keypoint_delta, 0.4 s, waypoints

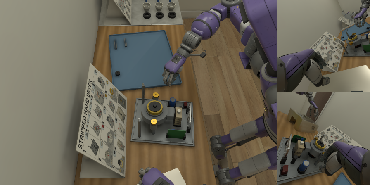R 141 894 788, -18 96 -19, -68 -26 -69, 11, tips 15 34 123, 23 60 125, 6 60 124, -10 40 66. L 30 809 272, -20 96 18, 65 27 -71, 36, tips 15 -22 124, 23 -72 125, 6 -73 125, -10 -40 66. Base. Camera 1027, -1 78 63, 100 1 0

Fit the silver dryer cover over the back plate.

R499501500499500498505502504t500499501i500500500m500500501r500500501 L489488460529499458531514498t500510500i500491500m500492500 B500500500
